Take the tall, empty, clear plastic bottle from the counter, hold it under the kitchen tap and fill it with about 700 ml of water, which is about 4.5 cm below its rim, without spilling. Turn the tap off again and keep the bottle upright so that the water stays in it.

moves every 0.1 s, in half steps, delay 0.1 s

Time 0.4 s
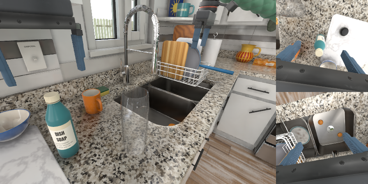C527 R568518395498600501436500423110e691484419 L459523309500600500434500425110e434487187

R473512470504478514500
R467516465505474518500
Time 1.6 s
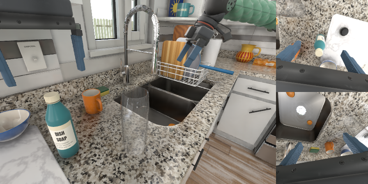C527 R544532372457590495495492400110e684488423 L459523309500600500434500425110e434487187

R464518457497472521500e475518512
R465520458497470521500e475518512
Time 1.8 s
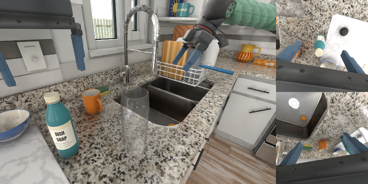C527 R539534367450586488509492401110e682490425 L459523309500600500434500425110e434487187

R465520458497470521500
R466520456497470521500
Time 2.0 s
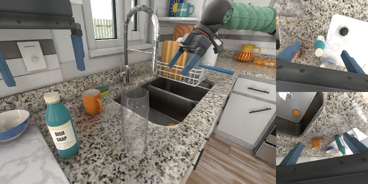C527 R536536364446583483518492402110e681491425 L459523309500600500434500425110e434487187

R468520456497472521500
R466520456496472522500
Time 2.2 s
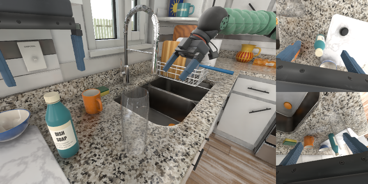C527 R532539359443579477529493405110e678493427 L459523309500600500434500425110e434486187

R466522456494472521500e461522514
R467522455493470519500e460522515
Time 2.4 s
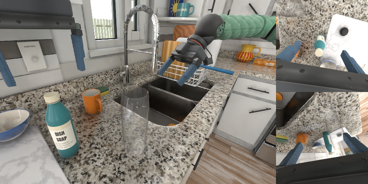C527 R527542353439572467543495410110e673497429 L459523309500600500434500425110e434487187

R467520455493470519500e455528516
R467520455492472520500e453536517
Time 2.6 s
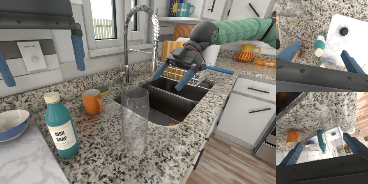C527 R525544350439568460551495414110e671498429 L459523309500600500434500425110e434487187

R472520458493474519500
R478516467494478516500
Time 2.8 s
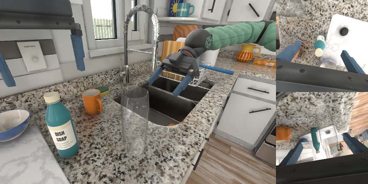C527 R521547345438563452559497420110e666501431 L459523309500600500434500425110e434487187

R484512472494482513500
R489508481496488508500
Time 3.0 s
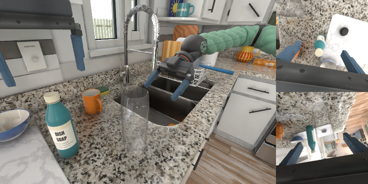C527 R518548342439558446566499425110e663505432 L459523309500600500434500425110e434487187

R495502489498494504500
hold
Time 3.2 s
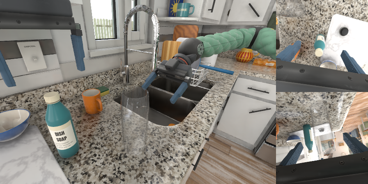C527 R517549340440556443569500427110e660508433 L459523309500600500434500425110e434487187

hold
hold
hold
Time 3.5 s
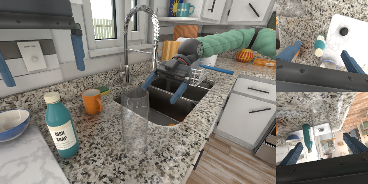C527 R517549340440556443569500428110e660508433 L459523309500600500434500425110e434487187

hold
R502496496
hold
R502496496
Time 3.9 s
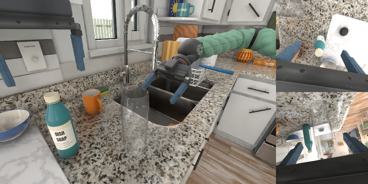C527 R517549340440556443569500428110e660508433 L459523309500600500434500425110e434487187

hold
hold
R494500492
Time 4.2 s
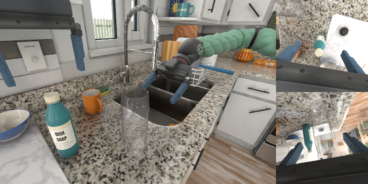C527 R517549340440556443569500428110e660508433 L459523309500600500434500425110e434487187

R486502483
R472506468e439484502
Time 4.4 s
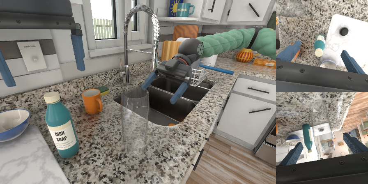C527 R516549339440556443569500428110e657508433 L459523309500600500434500425110e434487187

R458510456e416476501
R449512445e401480499
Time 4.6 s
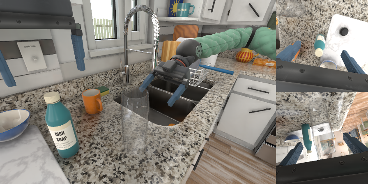C527 R514550337440556443569500428110e654506433 L459523309500600500434500425110e434486187

R449512445e400480495
R455508451
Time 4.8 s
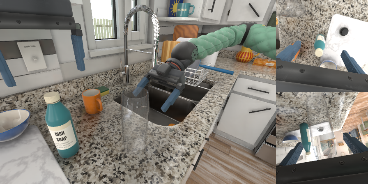C527 R508552331440556443569500428110e644503433 L459523309500600500434500425110e434487187

R464504461
R477500472
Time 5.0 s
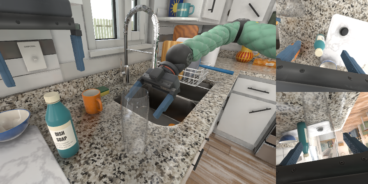C527 R501553325440556443569500428110e631499432 L459523309500600500434500425110e434487187

R487498480
R495498489
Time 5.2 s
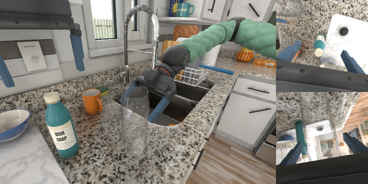C527 R499553323440556443569500428110e629499432 L459523309500600500434500425110e434486187

hold
hold
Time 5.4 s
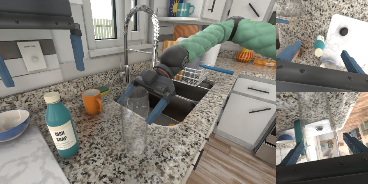C527 R498553322440556443569500428110e627498432 L459523309500600500434500425110e434487187

R503498501500500500460
R504498499500500500460
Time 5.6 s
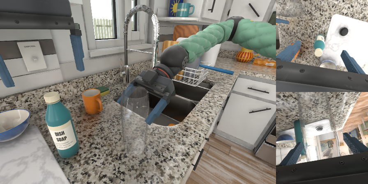C527 R498554322440556443569500428106e627498432 L459523309500600500434500425110e434487187

R503498498500500500460
R503498498500500500475
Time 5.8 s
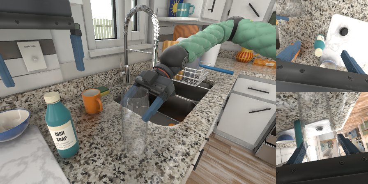C527 R498553322440556443569500428081e627498432 L459523309500600500434500425110e434487187

hold
R502490499e494500499
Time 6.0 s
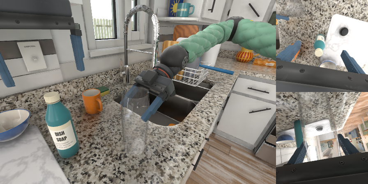C527 R498553322440556443569500428081e627498432 L459523309500600500434500425110e434487187

R502482499
R503468498
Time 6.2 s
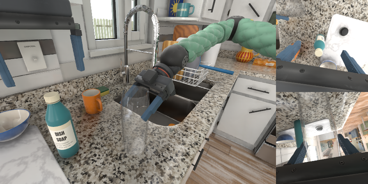C527 R498552322440556443569500428081e627498431 L459523309500600500434500425110e434487187

R503458498
R503462498
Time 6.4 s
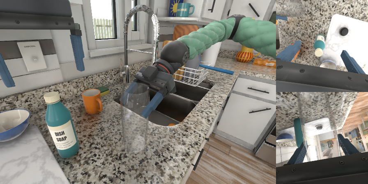C527 R498549322440556443569500428081e627496431 L459523309500600500434500425110e434486187

R503476498
R502486499
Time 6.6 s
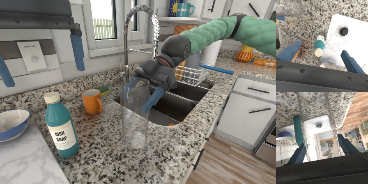C527 R498545322440556443569500428081e628495431 L459523309500600500434500425110e434486187

hold
hold
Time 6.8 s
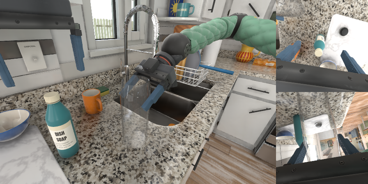C527 R498545322440556443569500428081e628495431 L459523309500600500434500425110e434486187

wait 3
R504496499
hold
R504498499
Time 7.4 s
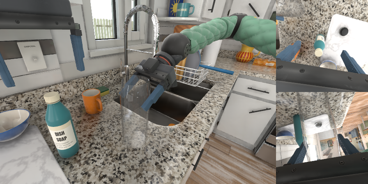C527 R498545322440556443569500428081e628495431 L459523309500600500434500425110e434486187

hold
hold
hold
